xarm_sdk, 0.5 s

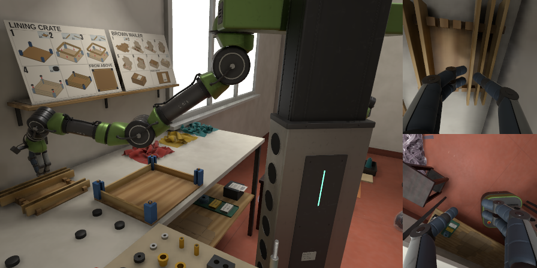R 356 -452 128, 3 0 -100, -100 -2 -3, 44, tips 0 -31 146, 12 30 146, -12 30 146. L 210 928 94, 5 6 -100, 62 78 8, 12, tips 0 15 146, 12 -14 147, -12 -14 146. Base. Camera -772 428 553, 94 -13 -31, -13 -99 2
right.set_servo_cartesian([355.7, -451.9, 128.3, -178.1, 0.1, -88.7])
right.set_gripper_position(294)
right.move_thumb(0.0, -30.9, 145.6)
right.move_index(11.5, 29.8, 146.4)
right.move_middle(-11.5, 29.8, 146.4)
left.set_servo_cartesian([210.4, 927.5, 94.4, 175.4, 0.0, 141.5])
left.set_gripper_position(78)
left.move_thumb(0.0, 14.9, 145.6)
left.move_index(11.5, -13.9, 146.6)
left.move_middle(-11.5, -13.7, 146.2)
base.move(0.0, 0.0, 0.0)

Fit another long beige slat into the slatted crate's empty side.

right.set_servo_cartesian([355.7, -452.2, 128.4, -178.1, 0.1, -88.7])
right.set_gripper_position(297)
right.move_thumb(0.0, -31.1, 145.9)
right.move_index(11.5, 30.4, 146.9)
right.move_middle(-11.5, 30.4, 146.9)
left.set_servo_cartesian([215.2, 934.4, 77.2, 175.3, -0.1, 141.5])
left.move_thumb(0.0, 14.0, 144.8)
left.move_index(11.5, -13.5, 146.5)
left.move_middle(-11.5, -13.3, 146.2)
base.move(-0.1, 0.1, 0.0)
